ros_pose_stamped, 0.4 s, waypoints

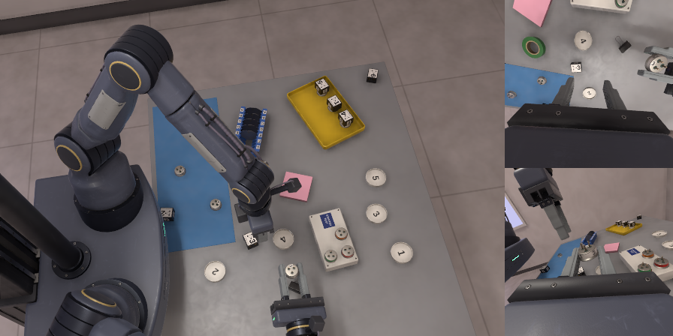R 461 -87 150, 0 100 1, 97 1 -25, 31. L 406 17 183, 1 -1 -100, 12 -99 1, 51. Base. Camera 407 -465 1326, 0 49 -87, 99 -13 -7
right_pose: {position: {x: 0.4612, y: -0.0869, z: 0.1502}, orientation: {x: -0.556, y: -0.431, z: -0.434, w: 0.563}}
right_gripper: {position: 0.0306}
left_pose: {position: {x: 0.4060, y: 0.0166, z: 0.1833}, orientation: {x: 0.998, y: 0.061, z: 0.003, w: 0.004}}
left_gripper: {position: 0.0514}
base: {forward: 0.0000, left: 0.0000, turn_left: 0.000}

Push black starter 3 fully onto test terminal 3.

right_pose: {position: {x: 0.4620, y: -0.1064, z: 0.1475}, orientation: {x: -0.556, y: -0.434, z: -0.434, w: 0.560}}
right_gripper: {position: 0.0177}
left_pose: {position: {x: 0.3817, y: 0.0442, z: 0.0905}, orientation: {x: 0.993, y: 0.120, z: 0.002, w: 0.003}}
base: {forward: 0.0000, left: -0.0001, turn_left: 0.000}
